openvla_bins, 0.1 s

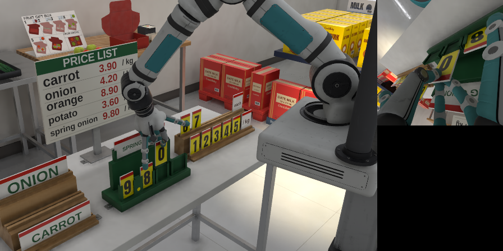R -94 57 1337, 27 68 68, -73 -32 60, 4, tips 0 -9 147, 105 -34 136, 7 8 148, -7 8 148, -105 -34 136. Base. Camera 809, 2 -90 -43

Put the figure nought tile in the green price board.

128 130 129 128 128 128 0 128 128 128 128 128 128 128 128 128 128 128 128 128 128 128 128 128 128
